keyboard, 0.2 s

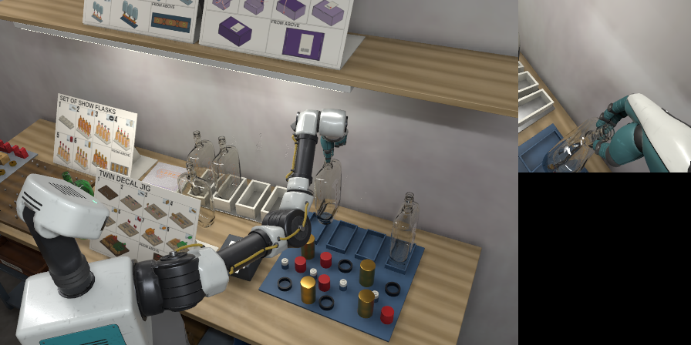R 134 992 1227, 0 100 0, 14 0 99, 16, tips 15 31 124, 24 63 125, 6 62 126, -10 43 56, -22 42 51. Base. Camera 1328, -5 65 76, 100 8 0

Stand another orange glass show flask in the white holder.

> a38 r2 w25 x15
